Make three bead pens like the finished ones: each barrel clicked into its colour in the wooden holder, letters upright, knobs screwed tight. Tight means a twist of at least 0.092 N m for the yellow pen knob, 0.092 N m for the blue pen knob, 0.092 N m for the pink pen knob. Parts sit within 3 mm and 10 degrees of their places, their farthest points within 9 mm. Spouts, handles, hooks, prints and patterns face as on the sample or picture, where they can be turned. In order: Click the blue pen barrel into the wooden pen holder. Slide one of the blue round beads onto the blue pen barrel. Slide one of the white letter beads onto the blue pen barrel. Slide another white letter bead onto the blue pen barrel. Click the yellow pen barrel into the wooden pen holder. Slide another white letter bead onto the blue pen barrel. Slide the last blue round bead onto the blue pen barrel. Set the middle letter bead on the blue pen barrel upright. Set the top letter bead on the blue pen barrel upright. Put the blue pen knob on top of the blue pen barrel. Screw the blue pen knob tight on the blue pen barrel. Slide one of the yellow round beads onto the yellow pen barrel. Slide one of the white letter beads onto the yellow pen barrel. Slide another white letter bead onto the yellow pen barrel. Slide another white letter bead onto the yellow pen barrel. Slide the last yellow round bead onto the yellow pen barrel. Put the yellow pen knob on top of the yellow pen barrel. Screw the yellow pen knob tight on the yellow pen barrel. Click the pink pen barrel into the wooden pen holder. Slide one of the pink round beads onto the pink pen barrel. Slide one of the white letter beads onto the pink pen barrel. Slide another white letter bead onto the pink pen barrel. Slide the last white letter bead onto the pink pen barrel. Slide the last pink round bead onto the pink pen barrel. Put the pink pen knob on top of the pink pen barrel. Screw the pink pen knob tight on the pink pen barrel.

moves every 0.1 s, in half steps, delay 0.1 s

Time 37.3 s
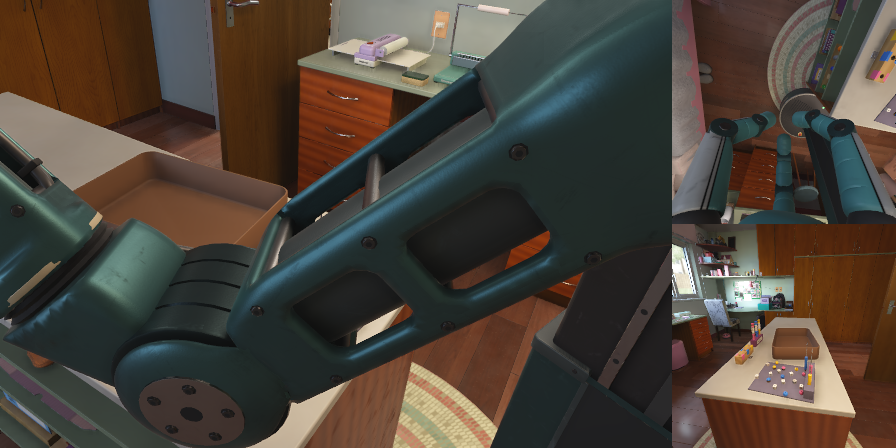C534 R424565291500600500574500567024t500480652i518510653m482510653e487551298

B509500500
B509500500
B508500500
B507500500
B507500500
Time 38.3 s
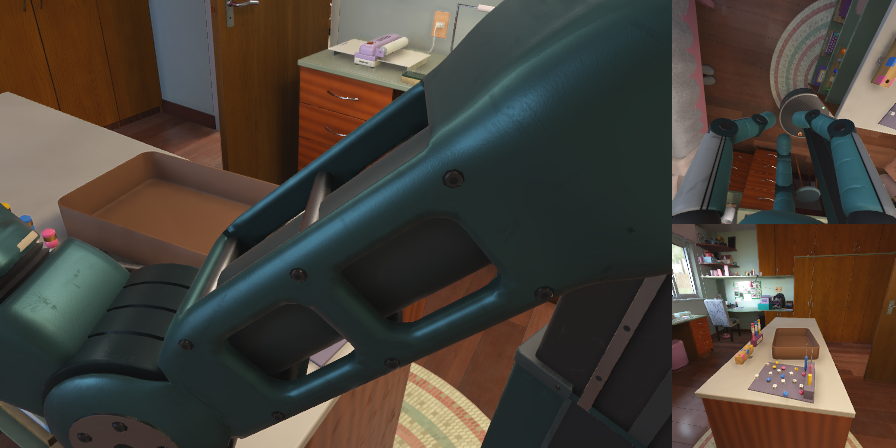C534 R418565287500600500574500567024t500480652i518510653m482510653e481551293

hold
hold
hold
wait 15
B500500499
B500500494
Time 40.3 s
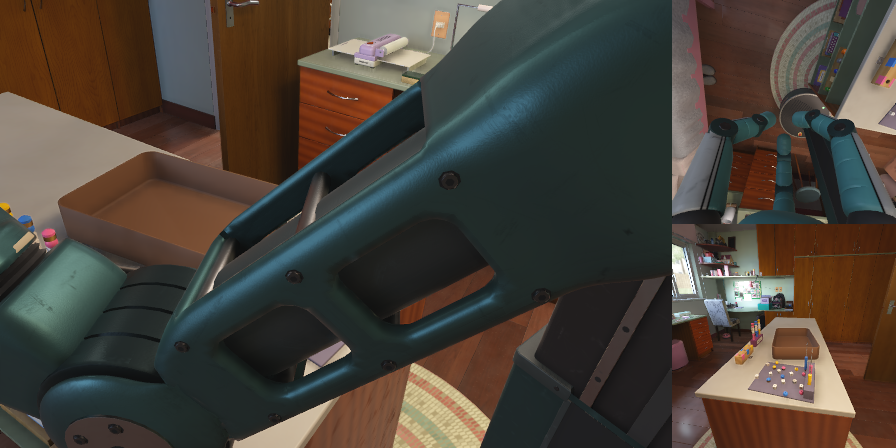C534 R418565287500600500574500567024t500480652i518510653m482510653e481551293

B500500485
B500500474
B500500464
R499502504 B500500455
B500500446
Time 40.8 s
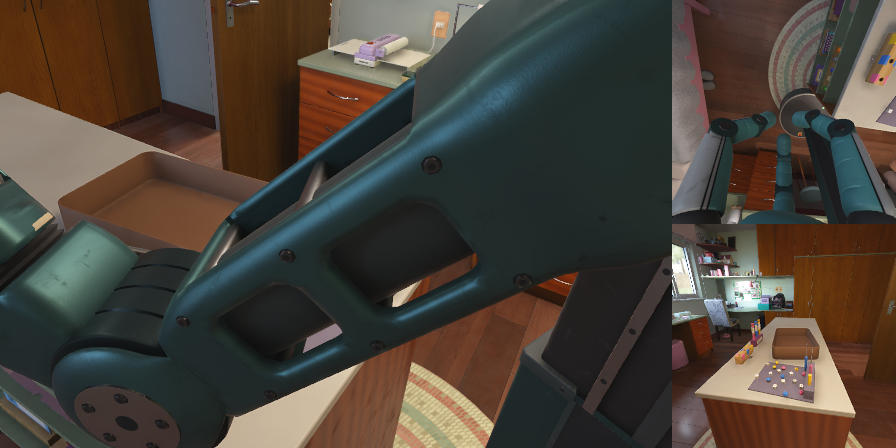C534 R417565298500600500580500561024t500480652i518510653m482510653e480551300

B500500439
B500500432
B500500427
R501502502 B500500423
B500500419
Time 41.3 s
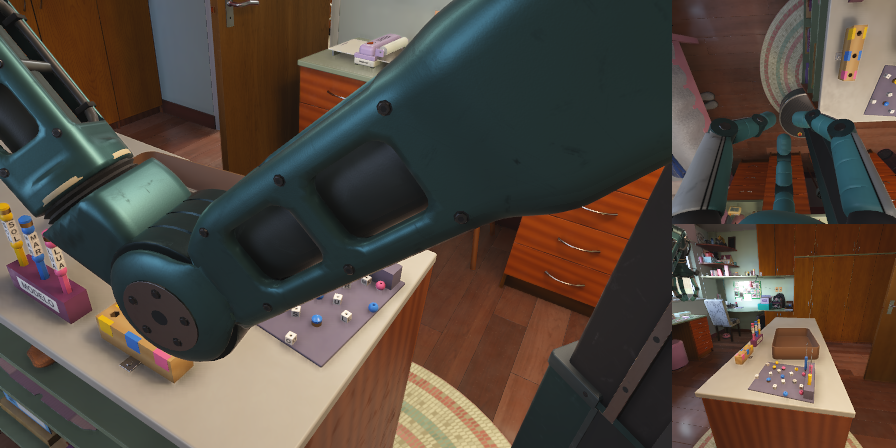C534 R420565327500600500591500542024t500480652i518510653m482510653e482551315

B500500417
B500500417
B500500418
B500500420
B500500423
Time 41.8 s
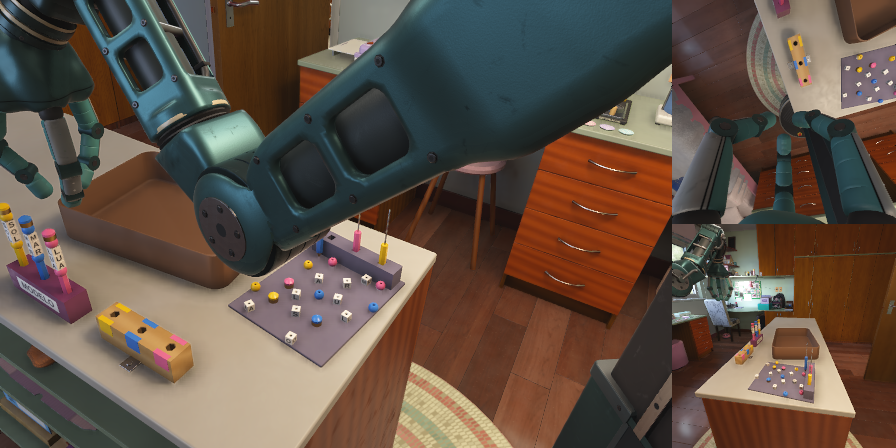C534 R437565370500600500599500511024t500480652i518510653m482510653e493551339

B500500429
B500500434
B500500441
R499502498 B500500449
B500500458
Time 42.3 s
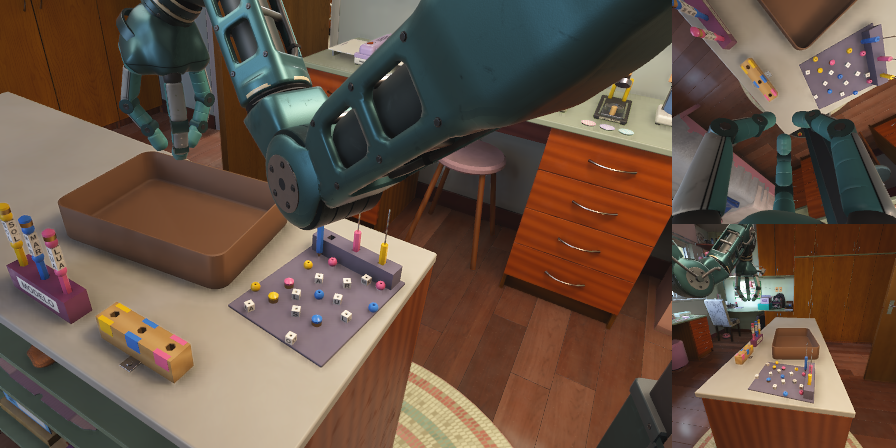C534 R456565394500600500599500488024t500480652i518510653m482510653e502551351

B500500468
B500500478
R497502497 B500500488
hold
hold
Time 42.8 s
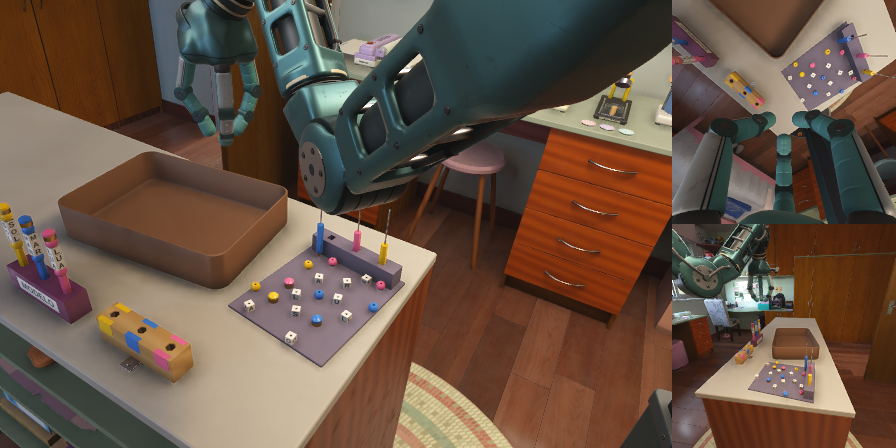C534 R467565404500600500597500477024t500480652i518510653m482510653e508551356

hold
R500506500 B500500500
R500514500e499510503
R500528500e499524503
R500540500e499536503
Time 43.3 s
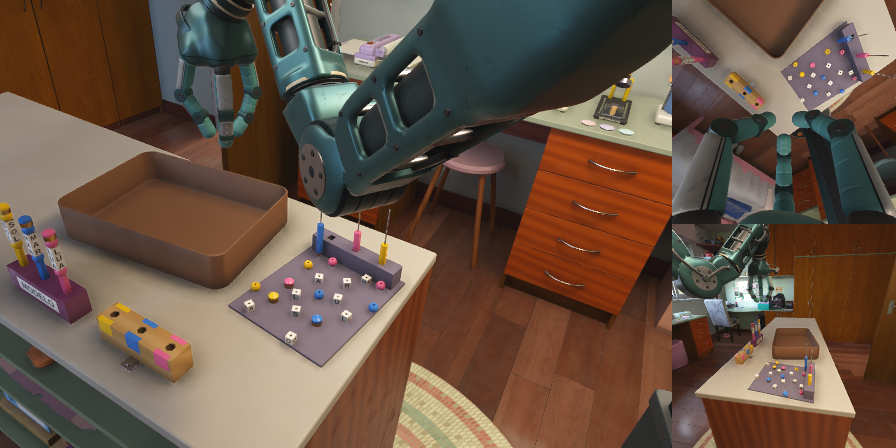C534 R467566404500600500597500477024t500480652i518510653m482510653e508552356

R500552500e500542500
R500556500e502544499
R500550500e500542500
R500542500e499538503
R500538500e497536505
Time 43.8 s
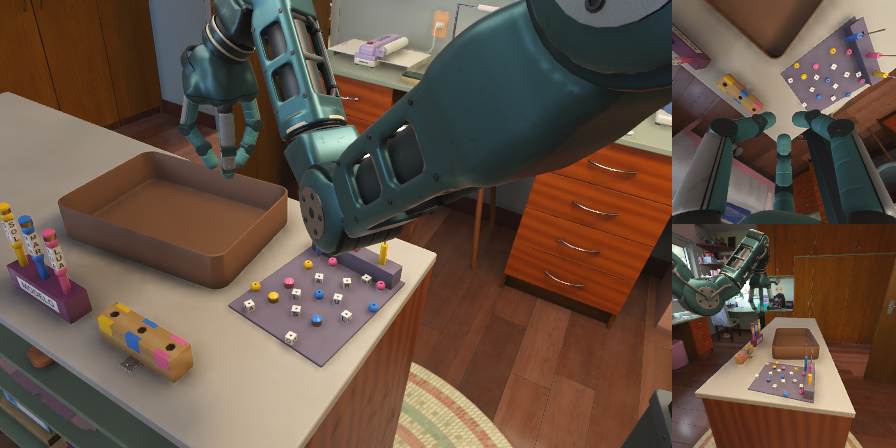C534 R467579404500600500597500477024t500480652i518510653m482510653e508566355

R500544500e499538503
R500542500e499538503
R500542500e499538503
R500540500e499538504
R500542500e499538503
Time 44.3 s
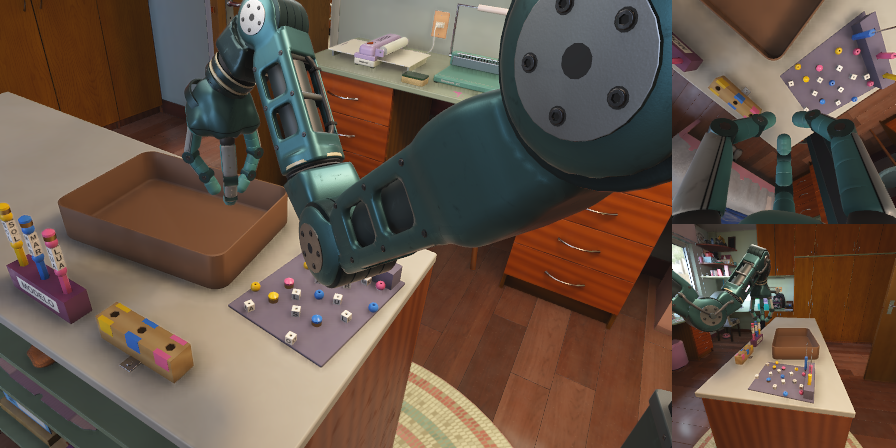C534 R467590404500600500597500477024t500480652i518510653m482510653e508577355

R500542500e499538503
R500540500e499538503
R500534500e496536508
R500522500e496524508
hold
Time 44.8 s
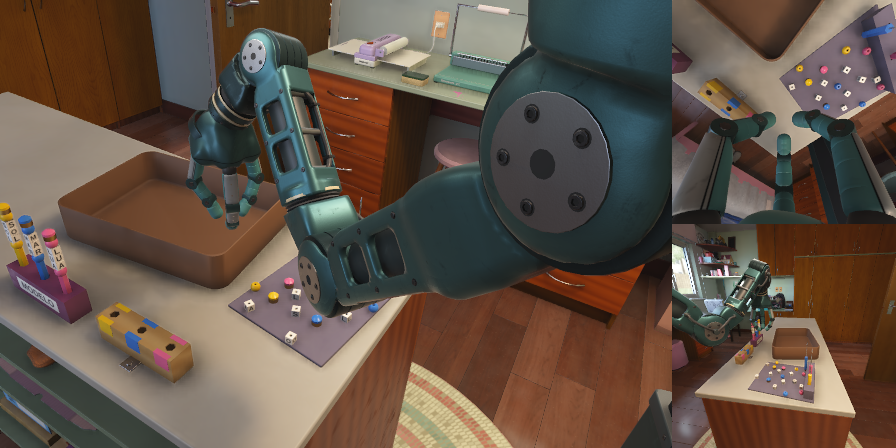C534 R467599404500600500597500477024t500480652i518510653m482510653e508585355

hold
hold
hold
hold
R511506515500508500500
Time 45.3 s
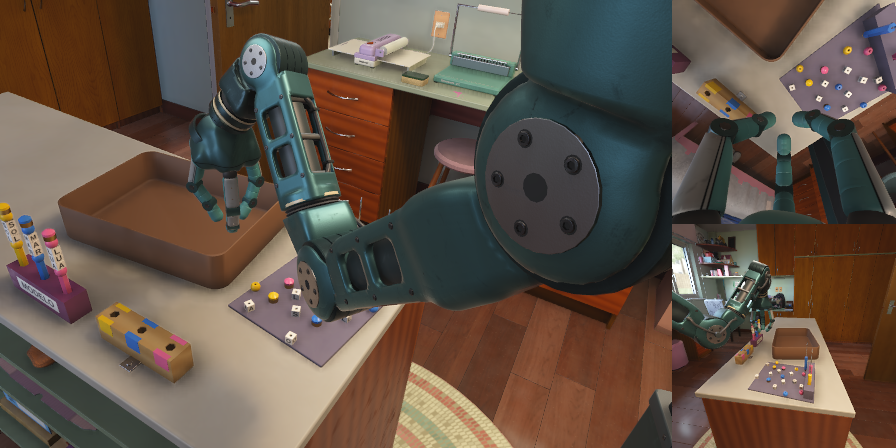C534 R467600404500600500597500477024t500480652i518510653m482510653e508586356

R528508533500516500500
R545508555500524500500
R556510568500530500500
R561512577500536500500
R564512578500536500500
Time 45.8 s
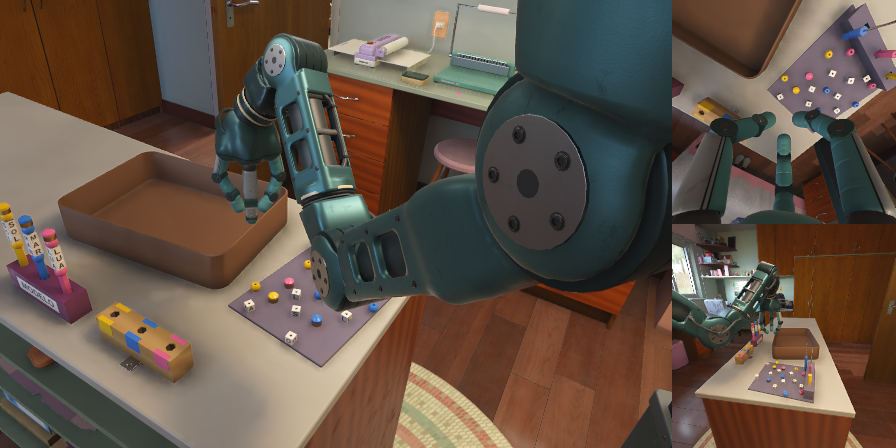C534 R475601414500600500592500462024t500480652i518510653m482510653e512585359

R563510576500536500500
R562510574502536499500
R562512574502536499500
R560512573502534499500
R550510562502528499500
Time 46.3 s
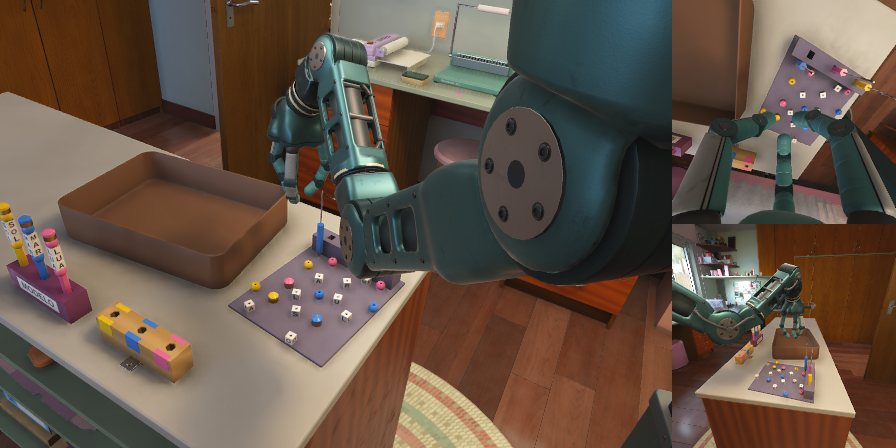C534 R494604436500600499573499431024t500480652i518510653m482510653e521578369

R538506546502522499500
R522504529502514499500
R511504515
R504504505500502500500
hold
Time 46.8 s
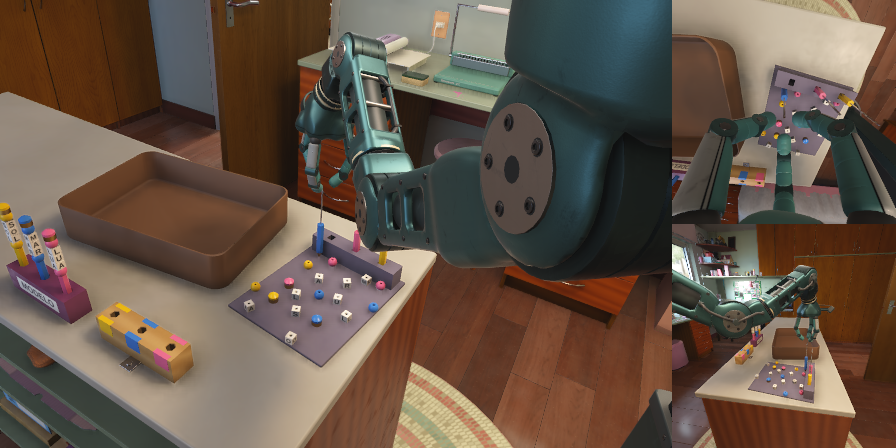C534 R501605445500600500562500422024t500480652i518510653m482510653e523575372

hold
hold
hold
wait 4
R497522499500502500500
R497544499500504500500
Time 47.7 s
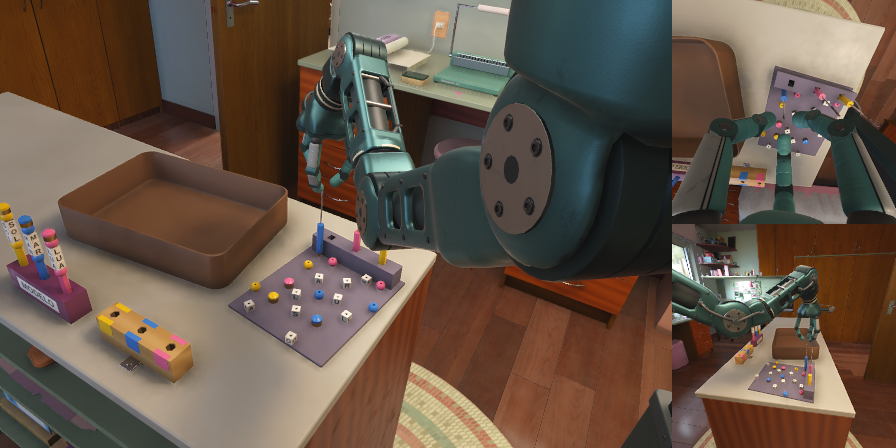C534 R501605445500600500562500421024t500480652i518510653m482510653e523575372

R499566498500504500500
R500576500502504499500
R500582500
R500578500
R500562500
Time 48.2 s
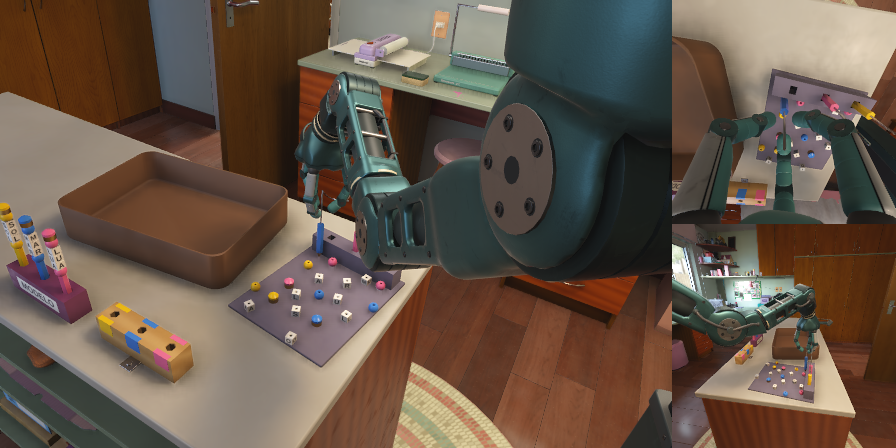C534 R501621445500600500559500420024t500480652i518510653m482510653e523580368

R500546500
R500528500
R500516500
R500508500
hold
